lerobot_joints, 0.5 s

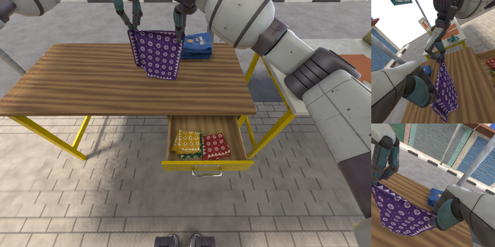R joints 100 20 -63 83 43 -80 57, 903 32 1080, 5 14 -99, 100 -1 5, 0, tips 19 48 154, 28 63 155, 6 61 153. L joints 113 40 -75 66 106 -73 -40, 897 226 1129, 1 0 -100, -45 90 0, 0, tips 18 -48 153, 28 -63 155, 6 -65 155. Torso joints 462. Base. Head 0 56. Camera 197 0 1408, 56 0 -83, 0 -100 0
{"right_j1.pos": 99.6, "right_j2.pos": 20.5, "right_j3.pos": -62.8, "right_j4.pos": 83.2, "right_j5.pos": 43.2, "right_j6.pos": -80.0, "right_j7.pos": 57.0, "right_grip.pos": 0, "right_thumb_x.pos": 19.5, "right_thumb_y.pos": 48.5, "right_thumb_z.pos": 153.7, "right_index_x.pos": 28.0, "right_index_y.pos": 63.2, "right_index_z.pos": 155.0, "right_middle_x.pos": 6.2, "right_middle_y.pos": 61.0, "right_middle_z.pos": 153.4, "left_j1.pos": 113.2, "left_j2.pos": 39.8, "left_j3.pos": -74.9, "left_j4.pos": 65.9, "left_j5.pos": 105.8, "left_j6.pos": -72.5, "left_j7.pos": -39.7, "left_grip.pos": 0, "left_thumb_x.pos": 17.5, "left_thumb_y.pos": -48.0, "left_thumb_z.pos": 153.4, "left_index_x.pos": 28.1, "left_index_y.pos": -62.6, "left_index_z.pos": 154.8, "left_middle_x.pos": 5.9, "left_middle_y.pos": -65.0, "left_middle_z.pos": 154.8, "t1.pos": 461.5, "forward.pos": 0.0, "left.pos": 0.0, "turn_left.pos": 0.0, "pan.pos": 0.0, "tilt.pos": 55.9}

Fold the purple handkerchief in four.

{"right_j1.pos": 105.1, "right_j2.pos": 17.8, "right_j3.pos": -65.5, "right_j4.pos": 78.1, "right_j5.pos": 47.2, "right_j6.pos": -84.6, "right_j7.pos": 48.8, "right_grip.pos": 0, "right_thumb_x.pos": 24.5, "right_thumb_y.pos": 78.6, "right_thumb_z.pos": 141.2, "right_index_x.pos": 28.7, "right_index_y.pos": 42.3, "right_index_z.pos": 146.1, "right_middle_x.pos": 6.8, "right_middle_y.pos": 53.5, "right_middle_z.pos": 149.6, "left_j1.pos": 112.7, "left_j2.pos": 37.5, "left_j3.pos": -73.4, "left_j4.pos": 59.6, "left_j5.pos": 108.7, "left_j6.pos": -77.8, "left_j7.pos": -50.8, "left_grip.pos": 0, "left_thumb_x.pos": 24.8, "left_thumb_y.pos": -77.6, "left_thumb_z.pos": 141.2, "left_index_x.pos": 28.8, "left_index_y.pos": -41.9, "left_index_z.pos": 146.0, "left_middle_x.pos": 6.7, "left_middle_y.pos": -55.4, "left_middle_z.pos": 149.9, "t1.pos": 460.1, "forward.pos": 0.0, "left.pos": 0.0, "turn_left.pos": 0.0, "pan.pos": 0.0, "tilt.pos": 55.9}
